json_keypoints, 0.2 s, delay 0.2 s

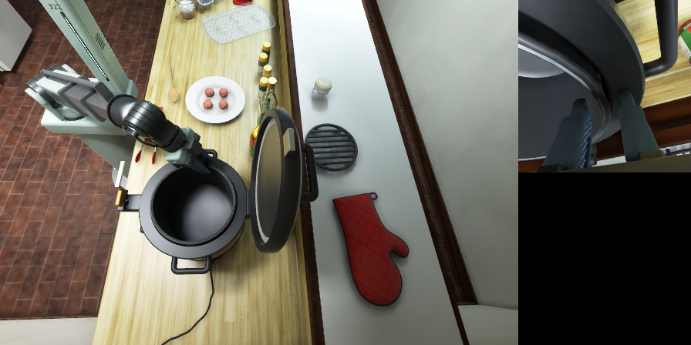R 471 655 43, 10 49 -87, -98 20 0, 29. Camera 765 759 680, -39 8 -92, 2 100 8
{"arm": {"points": [459.6, 596.5, 146.6, 495.4, 650.4, 42.6, 447.0, 660.1, 42.7]}}

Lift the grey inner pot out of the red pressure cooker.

{"arm": {"points": [459.6, 596.6, 146.6, 481.2, 653.5, 42.7, 461.3, 657.4, 42.7]}}
